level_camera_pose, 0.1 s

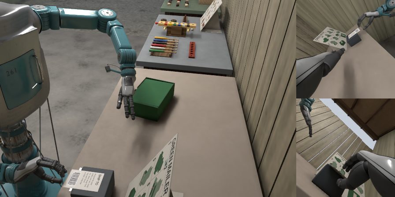R -272 701 622, 90 42 -13, 42 -91 -6, 34, tips 15 22 125, 21 71 125, 4 71 125. L -71 653 959, 1 100 -5, -19 5 98, 30, tips 56 -103 75, 27 -143 97, 4 -153 102. Base. Camera 777, 1 53 85, 100 -3 0
R432675405590542487542409494034t500500500i500500500m500500500 L482663490501600495481505598030t500500500i500500500m500500500 B500500500

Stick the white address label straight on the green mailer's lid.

R438675405590542487542409494034i500499500 Li500501501
